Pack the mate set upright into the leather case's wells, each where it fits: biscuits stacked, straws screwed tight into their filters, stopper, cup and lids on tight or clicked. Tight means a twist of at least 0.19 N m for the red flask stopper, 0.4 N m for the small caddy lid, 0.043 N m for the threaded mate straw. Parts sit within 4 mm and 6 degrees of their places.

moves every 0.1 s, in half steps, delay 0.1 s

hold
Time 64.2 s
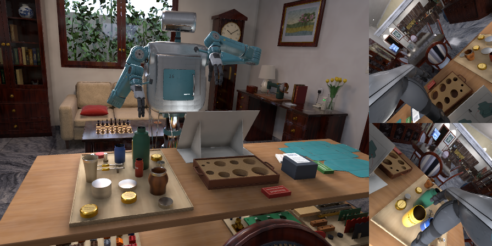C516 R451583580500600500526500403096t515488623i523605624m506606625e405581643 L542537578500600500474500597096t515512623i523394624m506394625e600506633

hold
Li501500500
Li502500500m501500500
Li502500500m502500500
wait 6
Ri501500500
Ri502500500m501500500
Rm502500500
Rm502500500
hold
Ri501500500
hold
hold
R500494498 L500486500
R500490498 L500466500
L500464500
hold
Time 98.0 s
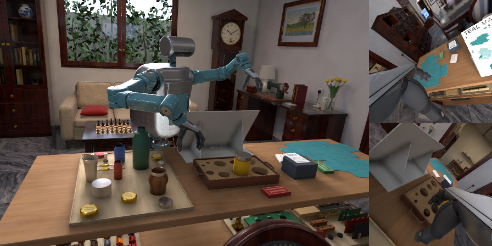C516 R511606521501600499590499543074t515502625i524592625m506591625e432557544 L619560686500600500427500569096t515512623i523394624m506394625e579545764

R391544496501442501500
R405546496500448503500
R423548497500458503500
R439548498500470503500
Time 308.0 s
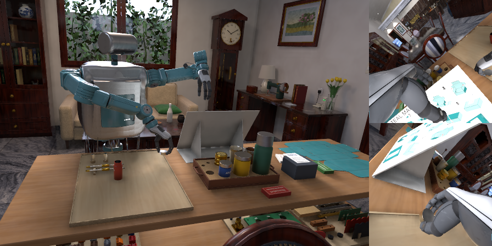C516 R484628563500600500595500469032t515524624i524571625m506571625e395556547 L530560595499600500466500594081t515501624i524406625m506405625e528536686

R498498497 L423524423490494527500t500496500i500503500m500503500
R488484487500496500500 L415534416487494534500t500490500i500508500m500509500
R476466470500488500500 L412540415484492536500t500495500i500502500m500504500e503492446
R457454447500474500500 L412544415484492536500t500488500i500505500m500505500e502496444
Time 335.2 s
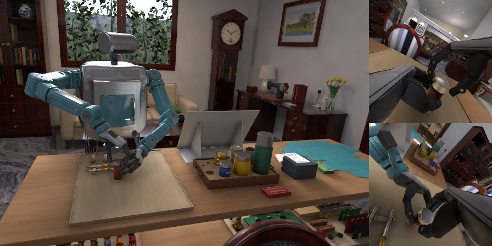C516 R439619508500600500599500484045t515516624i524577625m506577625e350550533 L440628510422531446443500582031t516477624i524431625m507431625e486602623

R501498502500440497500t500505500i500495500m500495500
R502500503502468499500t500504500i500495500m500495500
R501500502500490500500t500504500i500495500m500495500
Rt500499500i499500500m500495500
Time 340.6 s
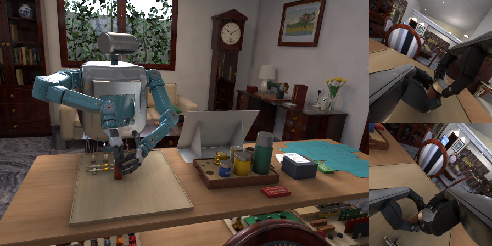C516 R438619509500600500541500409032t516524624i524571625m506570625e357551533 L440628509422531446443500582030t516476624i524432626m506432625e486602623

R499506498500540500500t501527491i498483496m500487496 Lt504463486
R500510500500550500500t503531489i498482495m500485495
R498512501500552500500t505535486i498481494m499484494
R497512500500536503500t506537485i497481494m499484494
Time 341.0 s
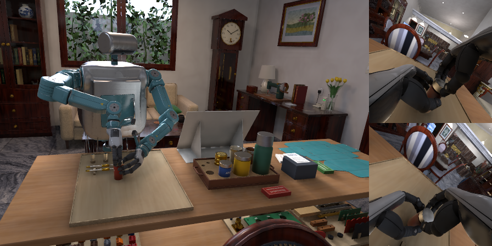C516 R438620509501600500515500401030t514524624i524570625m507569624e362551533 L440628510422531446443500582030t516476624i524431626m505431625e486602623

hold
Rm500484494 Lt504465487m500518493
hold
hold
R496512498500520500500
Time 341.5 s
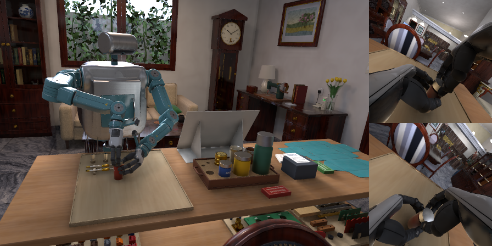C516 R438620509500600500504500400030t514524624i524570625m506569624e366552534 L440628510422531446443500582030t516476624i524431626m506431625e486602623

R496512498500542500500e537506508
R497512500501560502500
R497510500501568502500
R496510501501566502500
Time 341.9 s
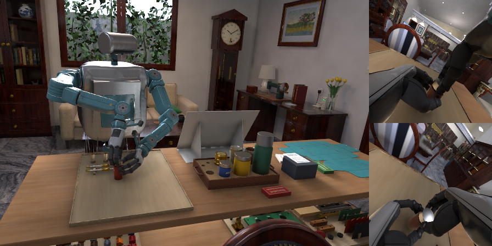C516 R438620509500600500480500402030t514524624i524570625m506569624e372553536 L440628510422531446443500582030t516476624i524431626m506431625e486602623

R496510501500554503500t509537485i497481494
R497512502500532503500
R497510502500514500500 Lt505466487i497518494
R496510501 L502502499500498500500m500518492
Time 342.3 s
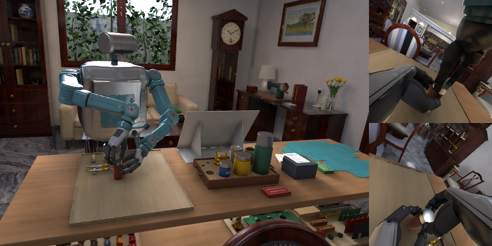C516 R438620509500600500446500416029t510525624i525569625m507570624e381556539 L440628510421531446444500583030t515476624i524431626m506431626e487602623

Rt513537485 Lt505467488
R496510501501502502500 Lt505465487i498519494m499519492
R497510500501506502500
R497510500501512502500t514537485m499483494
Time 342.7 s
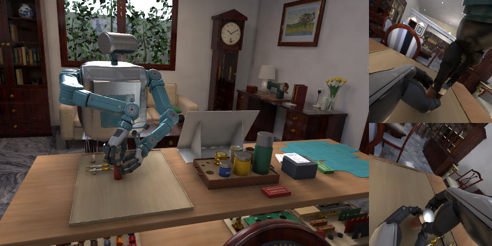C516 R438620509501600499445500416030t511525624i525569625m507570624e381556539 L440628510421531446444500583030t515476624i524431626m507431626e486602623

R497510502501518502500
R497510502501520502500
R496510501501516502500
Rt515537484i496481494
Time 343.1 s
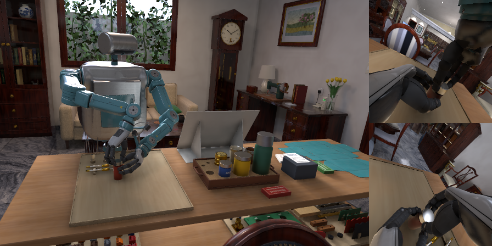C516 R438620509500600499437499422030t512525624i525569625m507570624e384557540 L440628510421531446444500583030t515476624i525431626m506431626e487602623

R498510501 Lt506466487m500518492
L502500499
Lt506465487i496520493
R498510501502504499500 Lt506463485i496522492m499520491
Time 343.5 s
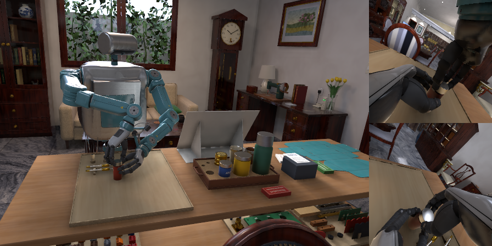C516 R438620509500600499436499423030t514525624i525569625m507570624e384557540 L440628510421531447444500583029t515475624i525431626m506431626e487602623

R498510501502508499500
R498510501503514500500 Lt506462485
R498510501503516500500 Lt506462484
R500510503501516502500
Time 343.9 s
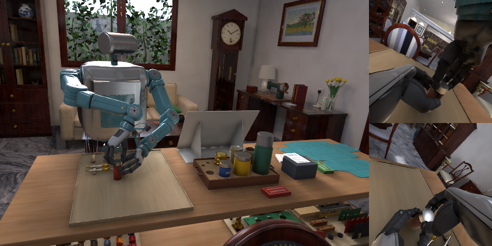C516 R438620509500600500432500427030t514525624i525569625m507570624e385557541 L440628510421531447444500583029t515475624i524431626m506431625e487602623

Rt514537484i496480494m498483494
R498510501502506499500
R498510501502504499500
hold
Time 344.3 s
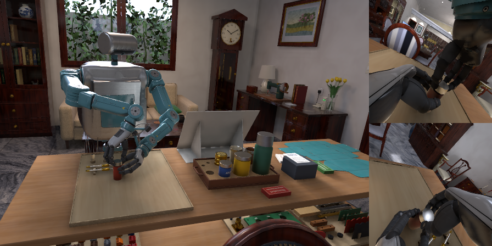C516 R438620509500600499429500430030t514525624i524570625m506570624e387558542 L440628510421531447444500583029t515475624i524431626m506431626e487602622

Lt507463485i496523492
R497510502503492500500e492494496
R497510502503472500500
R498506501502456499500 Lt507464486i498522492
